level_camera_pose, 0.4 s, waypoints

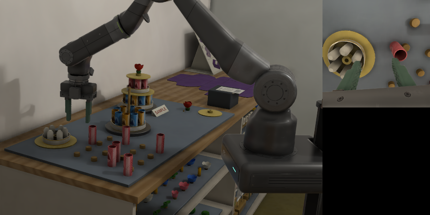R -252 497 1532, -1 100 0, 98 1 -18, 56. Base. Camera 595, 1 28 96, 100 -5 0
R437624633499600500598501482056 B500500500

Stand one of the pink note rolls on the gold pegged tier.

R449623633500600500600500491035
